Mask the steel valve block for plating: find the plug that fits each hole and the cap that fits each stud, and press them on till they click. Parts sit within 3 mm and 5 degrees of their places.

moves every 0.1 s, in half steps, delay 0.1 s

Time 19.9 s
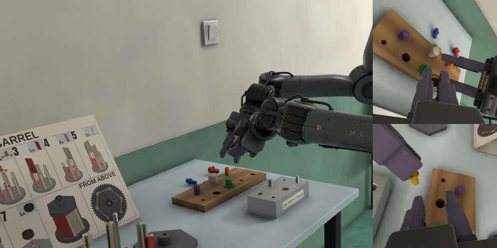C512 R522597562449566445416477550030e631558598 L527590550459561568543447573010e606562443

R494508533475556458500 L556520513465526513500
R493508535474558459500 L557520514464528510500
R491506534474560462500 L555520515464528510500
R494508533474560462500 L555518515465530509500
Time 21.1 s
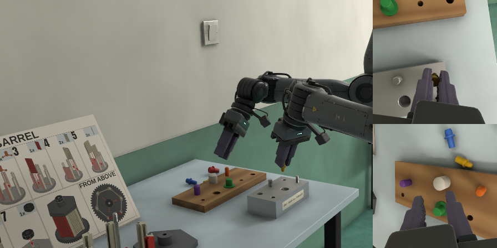C512 R517602584451583474548551572030e624560579 L559605559481591536588500548010e596561456

R491506534478568480500 L500510500
R494506533478570480500
R496506535478570483500
R496506535478570486500
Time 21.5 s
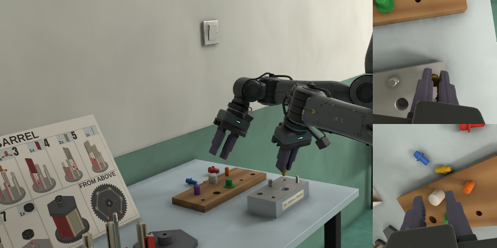C512 R516603592453587484583550526030e623560573 L559606559480591535588500547010e595561455

R493504535479570488500
R493506535480572490500
R495506536481572492500
R496506535481572492500
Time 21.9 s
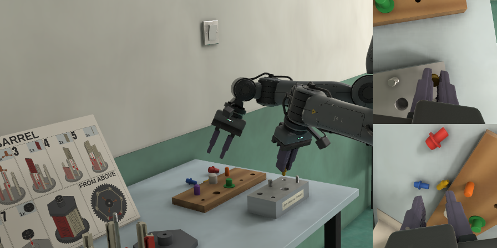C512 R514605599455589495586542471030e623560572 L559606559480591536588500548010e596561455

R496506535481572495500
R494506533481572498500
R494508531483572499500e494498518
R493512528484570501500e491498518
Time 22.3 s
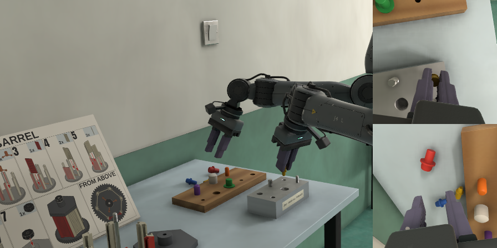C512 R512607607458591507551530420030e622560574 L559606559480591536588500548010e595561455

R495516526486566502500e488496509
R497528520489548501500e488496503
R493540515
R496536512500504500500
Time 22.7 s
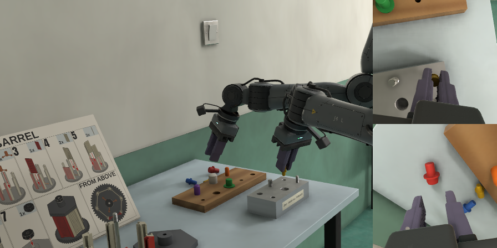C512 R511614612460591512526524407030e619559575 L559606559480591535588500548010e595561455

R499518504
R500504500
hold
hold
R493516502 L500510500
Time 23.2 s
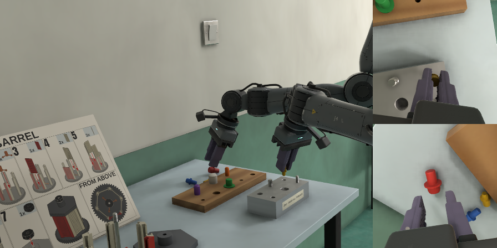C512 R511615612460591513526524407030e618559575 L559606559480591536588500548010e596561455

R489532504 L500520500
R486532505 L498520499
R490524503 L498516499501500498500
R496514502 L500516500
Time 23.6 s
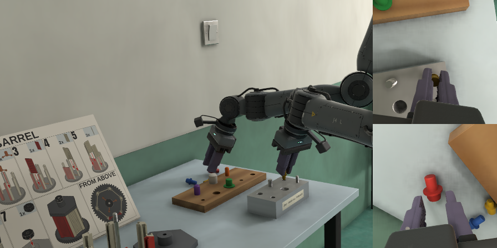C512 R509621613460591513527524407030e615557575 L559609559481591536588500547010e594561454

L500516500
L499518502
L499520502
L498526503
